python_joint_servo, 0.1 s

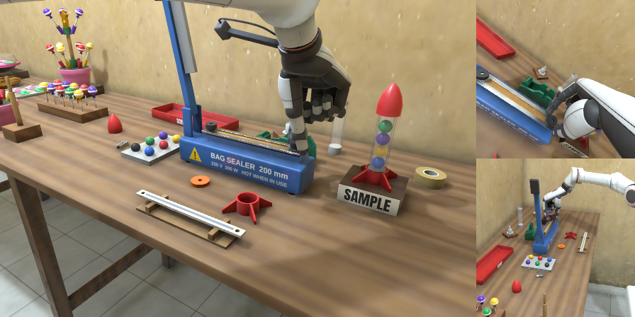R joints 43 28 68 9 68 -68, 642 -406 106, 0 0 -100, 100 -5 0, 3, tips 2 47 177, 39 81 178, 9 63 100, -14 57 90, -30 58 80. Torso joints 262. Base. Camera 59 -600 344, 79 45 -42, 49 -87 0
arm.servo_j([0.754, 0.484, 1.181, 0.155, 1.180, -1.194])
arm.gripper.move(0.003)
arm.move_thumb(0.002, 0.047, 0.177)
arm.move_index(0.039, 0.081, 0.178)
arm.move_middle(0.009, 0.063, 0.100)
arm.move_ring(-0.014, 0.057, 0.090)
arm.move_little(-0.030, 0.058, 0.080)
torso.move(0.262)
base.move(0.000, 0.000, 0.000)

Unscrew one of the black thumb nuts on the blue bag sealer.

arm.gripper.move(0.016)
arm.move_thumb(0.018, 0.039, 0.177)
arm.move_index(0.025, 0.090, 0.178)
